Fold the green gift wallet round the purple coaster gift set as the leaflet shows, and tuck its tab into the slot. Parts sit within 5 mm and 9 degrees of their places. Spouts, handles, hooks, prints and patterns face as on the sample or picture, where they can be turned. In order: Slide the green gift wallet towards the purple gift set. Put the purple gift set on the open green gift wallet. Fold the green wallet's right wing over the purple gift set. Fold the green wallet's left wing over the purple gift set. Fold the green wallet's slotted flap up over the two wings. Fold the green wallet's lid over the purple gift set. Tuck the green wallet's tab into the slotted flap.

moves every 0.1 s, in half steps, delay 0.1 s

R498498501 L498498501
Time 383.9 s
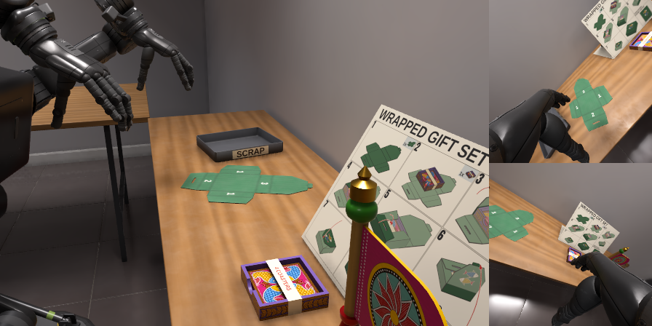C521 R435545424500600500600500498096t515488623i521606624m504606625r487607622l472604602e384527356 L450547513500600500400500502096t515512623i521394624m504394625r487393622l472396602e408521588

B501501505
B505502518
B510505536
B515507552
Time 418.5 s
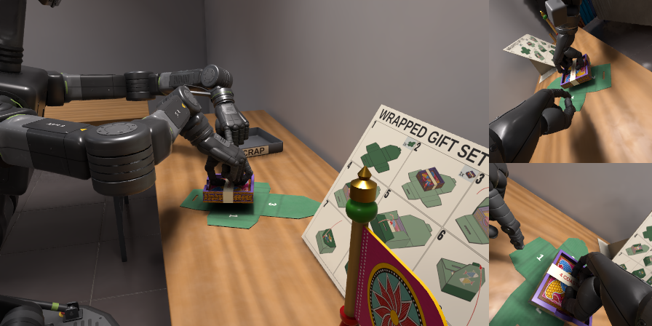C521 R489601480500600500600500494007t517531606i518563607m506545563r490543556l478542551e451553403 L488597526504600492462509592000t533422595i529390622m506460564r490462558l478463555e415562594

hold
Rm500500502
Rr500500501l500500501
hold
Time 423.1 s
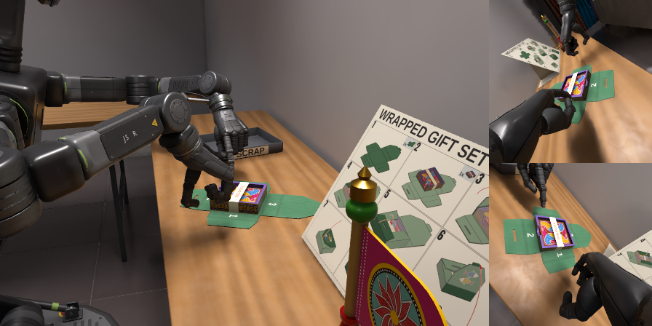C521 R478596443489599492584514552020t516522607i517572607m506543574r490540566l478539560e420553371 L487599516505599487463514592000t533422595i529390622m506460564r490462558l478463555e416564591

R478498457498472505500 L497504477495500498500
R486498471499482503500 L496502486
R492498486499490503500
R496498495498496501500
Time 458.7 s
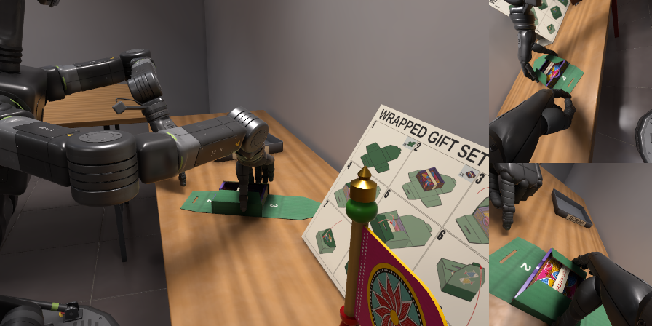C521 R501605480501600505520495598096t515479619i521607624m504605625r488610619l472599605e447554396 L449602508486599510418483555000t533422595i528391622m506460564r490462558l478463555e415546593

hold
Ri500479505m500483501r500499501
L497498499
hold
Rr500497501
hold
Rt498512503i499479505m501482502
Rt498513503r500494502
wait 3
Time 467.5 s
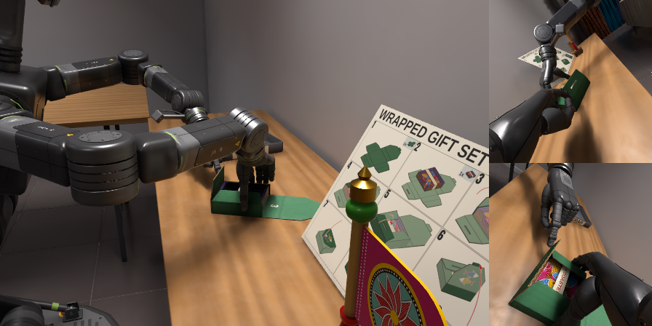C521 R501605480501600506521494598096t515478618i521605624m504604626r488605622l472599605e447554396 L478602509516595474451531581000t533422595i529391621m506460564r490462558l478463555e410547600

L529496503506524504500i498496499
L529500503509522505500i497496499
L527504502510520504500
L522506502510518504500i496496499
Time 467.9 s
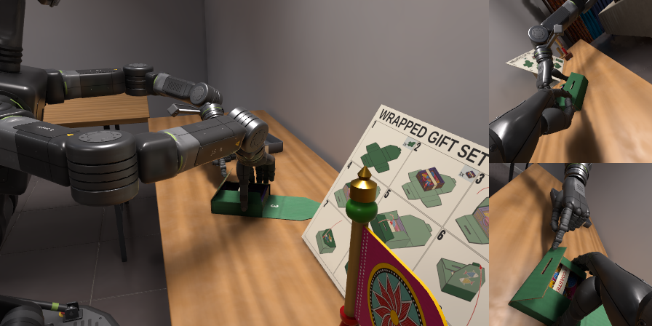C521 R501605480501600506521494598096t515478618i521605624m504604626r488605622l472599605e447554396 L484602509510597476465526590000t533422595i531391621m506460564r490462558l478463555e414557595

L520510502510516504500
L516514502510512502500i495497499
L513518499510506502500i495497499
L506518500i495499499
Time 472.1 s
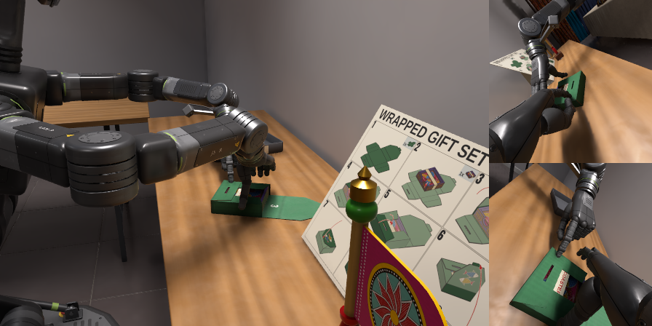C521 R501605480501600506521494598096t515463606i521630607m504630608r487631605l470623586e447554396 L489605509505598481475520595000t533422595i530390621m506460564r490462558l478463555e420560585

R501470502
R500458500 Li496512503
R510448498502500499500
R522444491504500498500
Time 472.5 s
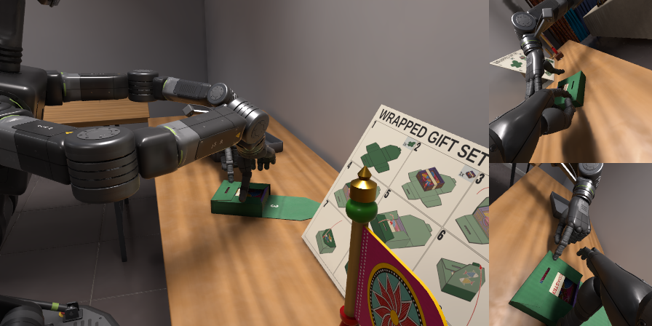C521 R501599480501600505520495598096t515463606i521630607m504630608r487631605l470623586e447553396 L489605509505598480475520595000t533422595i529391621m506460564r490462558l478463555e420560585

R530454488504498498500
R530466490504498498500
R519482494504498498500
R508492499
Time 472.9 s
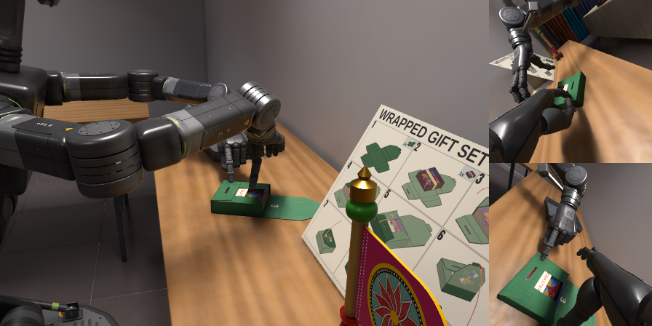C521 R507591477502600508519492598096t515463606i521630607m504630608r487631605l470623586e448551397 L489605509505598480475520595000t533422595i529391621m506460564r490462558l478463555e420560585

R500498500500500500500
Li496512504
hold
Ri500499500 Li496511504
Rt500503503i498496504m500489504r500496502
Rt500510510i496488511m500457506r499468510l500490509
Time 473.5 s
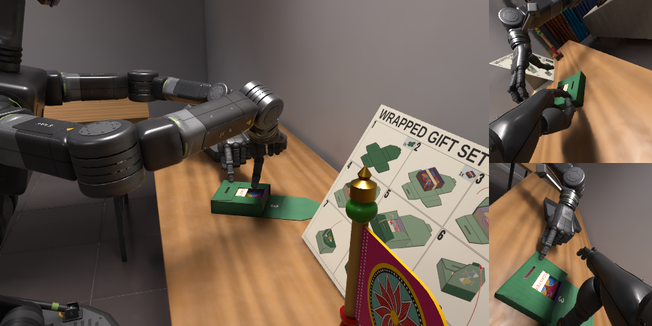C521 R508591477502600509519491598096t515463606i521630607m504630608r487631605l470623586e448551398 L489605509505598480475520595000t533422595i529390622m506460564r490462558l478463555e420560585

Rt501517513i495483513m501426486r500427497l504452519
Rt501519512i496481512m502432466r502421469l508424496
Rt503515508i498486507m504461462r504449453l508433462
Rt500508503m502488478l508469455
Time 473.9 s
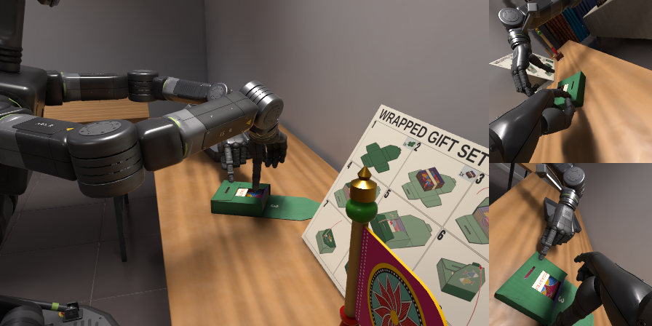C521 R508591477502600509519491598090t516479619i516613621m504556597r488558601l471570605e448551398 L489605509505598480476520595000t533422595i529390622m506460564r490462558l478463555e420560585

Rt499503501l502495476 Li497511503
Rt498501500m500499498r500499497l500500493
R500498500500502500500t499510501i500497501r500500498l500500498
R506500500500510500500t499515502i499491502r500500499
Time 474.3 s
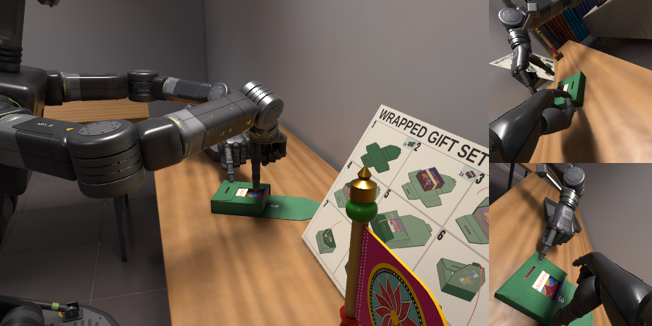C521 R508591477502600509519491598072t516487623i516605624m506544575r490540567l479539561e448551398 L489605509505598480476520595000t533422595i529391622m506460564r490462558l478463555e420560585

R512504497498518501500t500514499i500489501r500500499
R520506496499528503500t500512493i500488499e500490500 L497514503
R526508494499534503500t500512485i500489493
R527510493497538503500t501510485i500488486 Li497510503
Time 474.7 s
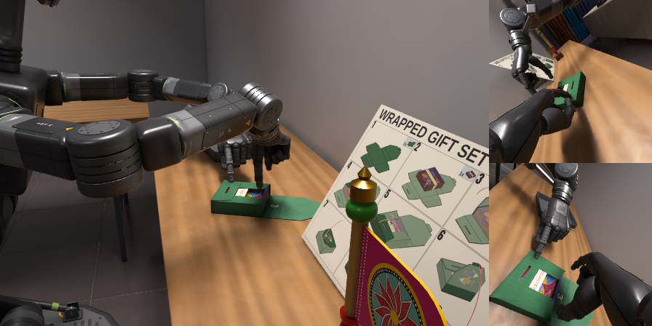C521 R510592476502600508530492595048t515505622i515592625m506544574r490540566l479539560e448551397 L489605509505598480475520595000t533422595i529391622m506460564r490462558l478463555e420560585

R528512495496538502500t501510489i501489484
R528512495496538502500t500505495i501490489
R530510494498538501500i501497496
R529508492499538503500t500503500i500497500
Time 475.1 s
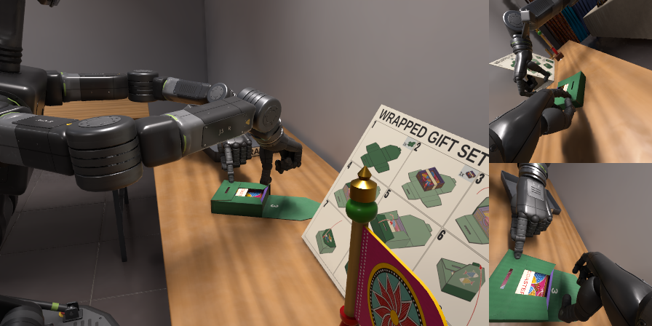C521 R516594475501600506554495584027t516518607i516576608m506544574r490540566l479539560e448549398 L489605509505598480475520595000t533422595i529391622m506460564r490462558l478463555e420560585

R527510493497538503500t500502500i500498500l500500499e508486514
R527512493496538502500t500499500i500499500
R528510495496538502500t500500499i500498499
R529510492497538503500t501505499i501493498m500500497r500500498l500500498 Li497509503
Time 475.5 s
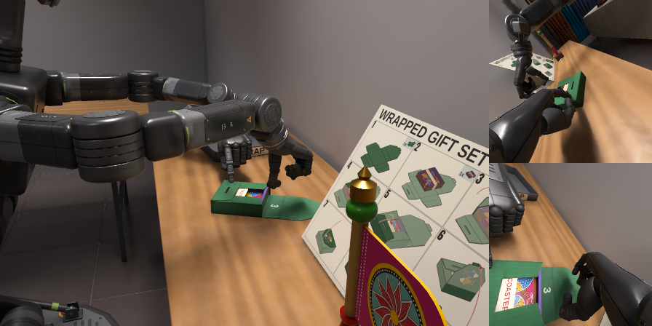C521 R522597473501600504575497566024t516520606i516574608m506544574r490540566l479539559e449547400 L489605509505598480475521595000t533422595i529391621m506460564r490462558l478463555e420560585

R529510492497538503500t500502500i500499500m501500500r499500500l500500501
R527510493496538502500t500502500i500498500m501500500r499500500l501500500
R528510495498538501500t500499501i499503501m500500501r500500501l500500501
R528510495498538501500
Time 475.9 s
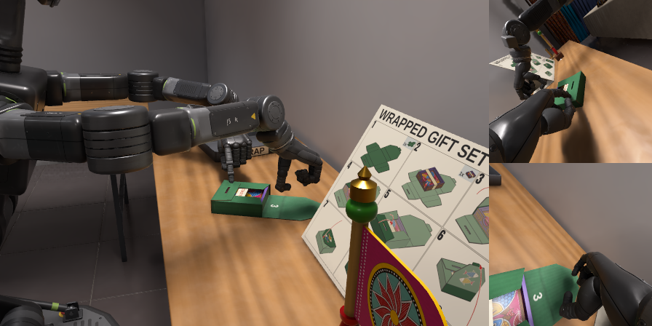C521 R528599471499600502590500544020t516522606i517570607m507544574r490540566l479539559e451546404 L489605509505598480475521595000t533422595i529390621m506460564r490462558l478463555e420560585

R529512492497540503500t500499500e514492533
R529510492496538502500i500501500e515490537
R527508493496536502500
R526512494496532502500
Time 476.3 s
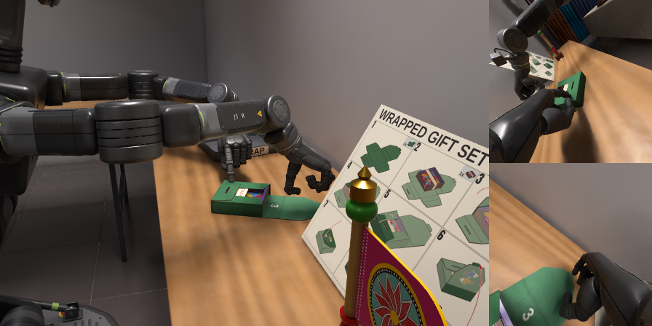C521 R535602469498600501598502519021t516522606i517572608m506544574r490540566l478539559e454544410 L489605509505598480475520595000t533422595i529390621m506460564r490462558l478463555e420560585

R522514495499526503500
R514518498498516501500
R508518499
R506520500
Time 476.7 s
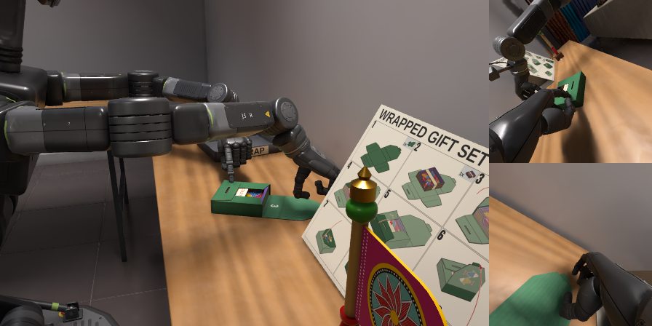C521 R539605468496600500600504500022t516522606i517573608m506544574r490540566l478539559e457545416 L489605509505598480475520595000t533422595i529390621m506460564r490462558l478463555e420560585

R508520499500500500500
R506520500
R503518501
R498516501 Li497510502
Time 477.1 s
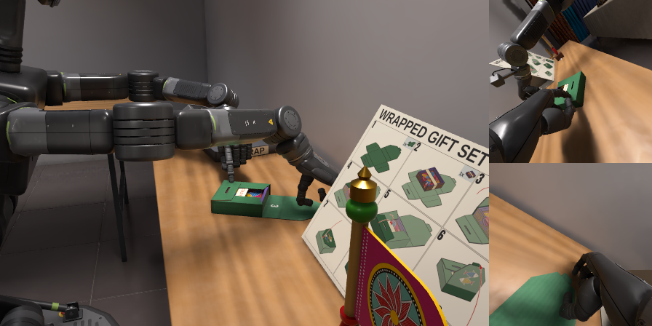C521 R541610468496600500600504500022t516522606i517573608m506544574r490540566l478539559e458548417 L489605509505598480475520595000t533422595i529390621m506460564r490462558l478463555e420560585

R494510502
R490506502
R488502503 Li497511503
R488500503
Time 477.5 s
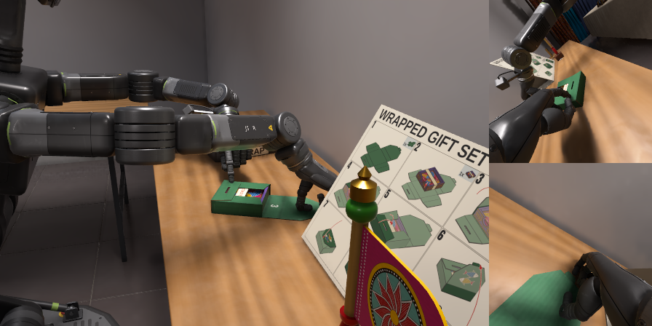C521 R541612468497600500600503500022t516522606i517573607m506544574r490540566l478539559e458549417 L489605509505598480475520595000t533422595i529390621m506460564r490462558l478463555e420560585

R490500502
hold
Ri500496500 Li497511504
R494502502
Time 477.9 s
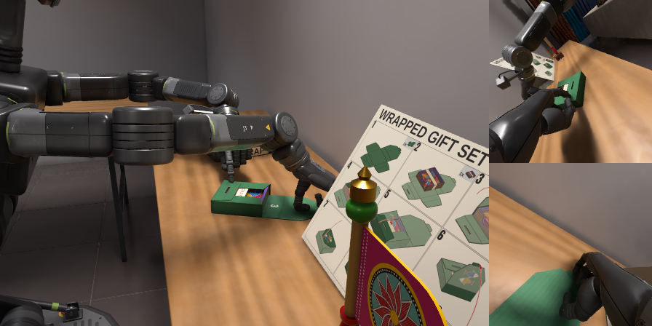C521 R539612468497600500600503499023t516521606i516576608m506544574r490540566l478539559e457549416 L489605509505598480475520595000t533422595i529391621m506460564r490462558l478463555e420560585

Ri500495499
Ri501494499 Li497510504
R496502502500500496500
R494500502501500491500i501493499 Li497509503
R493498503500498485500i501493499
R492494501499498481500i500496499e493494483 L495516504
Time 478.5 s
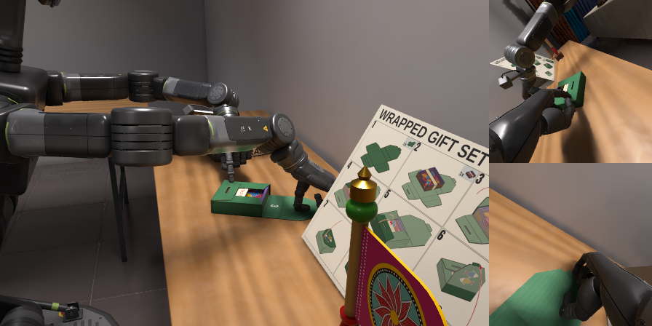C521 R540612468501600500600499499023t516521606i516575608m506544574r490540566l478539559e457549415 L489605509505598480475521595000t533422595i529390622m506460564r490462558l478463555e420560585

R491494504499500483500t501503500i501495498m500500499r500500499l501500499e495494487
R489494505501500487500t500504499i501493497m500500497r500500497l501500497e495496489
R487496505501498491500i501494497 Li498509503
R485494506500498496500t500503500i501492497m500500497r500500497l501500497 Li498510503
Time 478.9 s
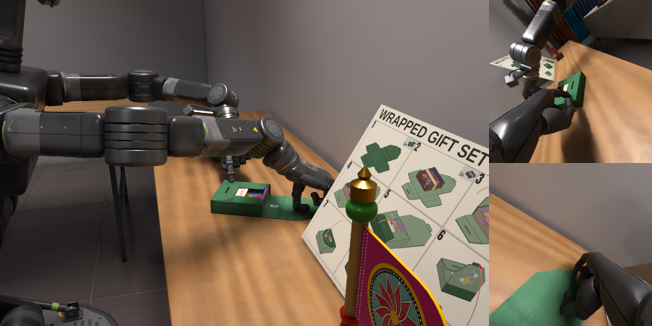C521 R539611468512599500599488499021t517524605i516576609m506544572r490540564l479539558e456548412 L489605509505598480475521595000t533422595i528390621m506460564r490462558l478463555e420560585

R483496507m500500497r500500497l501501498
R482500508500500504500t500500501i501494498m500500497r500500497l501501498
R481506506499500507500t500495501i500499501m500499500r500500499
R486502504499500507500m500500506r500501504l500499504
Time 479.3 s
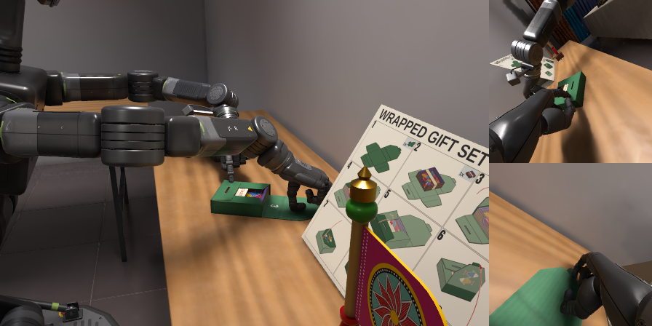C521 R536611469512599500599488499016t517526606i517570606m506544568r490540561l479540555e455547411 L489605509505598480475521595000t533422595i528390621m506460564r490462558l478463555e420560585

R490502502499500509500 L497514503
R493502503501500508500
R494502502500500506500t500499500r500500502
Rl500500501
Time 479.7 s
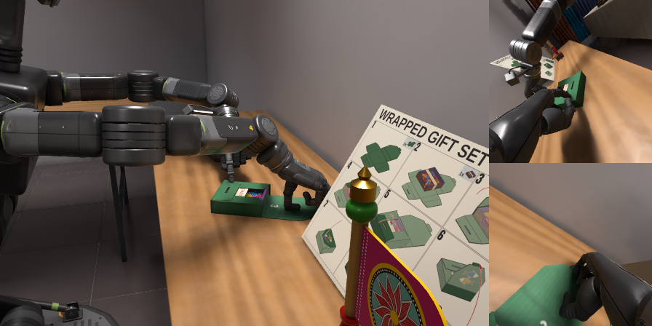C521 R534612469506600500600494499021t516522606i517572608m506544574r490541565l479539559e455547411 L489605509505598480475521595000t533422595i529390621m506460564r490462558l478463555e420560585

hold
Rt500498501
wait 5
Rt500498501
R500498500
R504492498
R510488498500500500500 Li498510504
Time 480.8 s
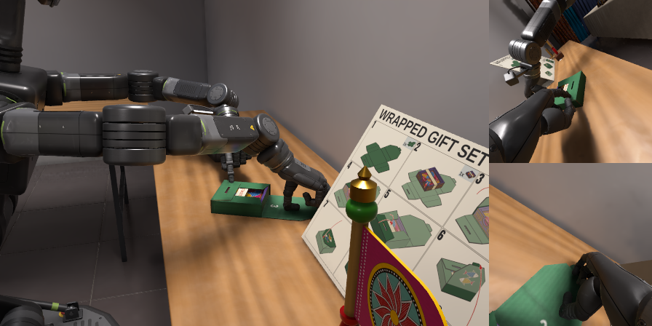C521 R534612469505600500600495499022t517521606i517572608m506544574r490541566l479539560e455547411 L489605509505598480475521595000t533422595i529390621m506460564r490462558l478463555e420560585

R518482497500502504500 L497516503
R524484494500502506500t500501500
R527492493500502511500t500501499 Li498511503
R526504494501500513500
